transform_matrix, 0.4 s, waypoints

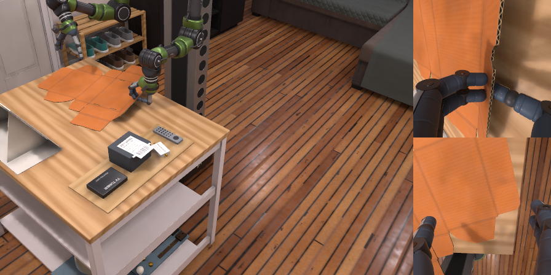R 509 -200 132, 16 3 -99, 11 -99 -1, 126, tips 0 -75 146, 12 74 147, -12 74 146. L 479 205 38, 17 -61 -77, -21 74 -63, 0, tips 0 16 127, 12 -2 129, -12 -1 128. Base. Camera 1501 1351 1051, -63 -45 -63, -62 78 6
right matrix: 0.981 0.112 0.156 0.509 0.109 -0.994 0.028 -0.200 0.158 -0.010 -0.987 0.132; gripper: 0.126; thumb: 0.000 -0.075 0.146; index: 0.012 0.074 0.147; middle: -0.012 0.074 0.146
left matrix: -0.962 -0.211 0.171 0.479 -0.272 0.743 -0.611 0.205 0.002 -0.635 -0.773 0.038; gripper: 0.000; thumb: 0.000 0.016 0.127; index: 0.012 -0.002 0.129; middle: -0.012 -0.001 0.128
base: 0.000 0.000 0.000

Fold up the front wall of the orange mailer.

right matrix: 0.982 0.112 0.155 0.510 0.110 -0.994 0.024 -0.199 0.157 -0.007 -0.988 0.133; thumb: 0.000 -0.075 0.145; index: 0.012 0.073 0.146
left matrix: -0.966 0.207 -0.153 0.540 0.258 0.775 -0.577 0.192 -0.001 -0.597 -0.802 0.037; thumb: 0.000 0.006 0.122; index: 0.012 0.008 0.123; middle: -0.012 0.006 0.125
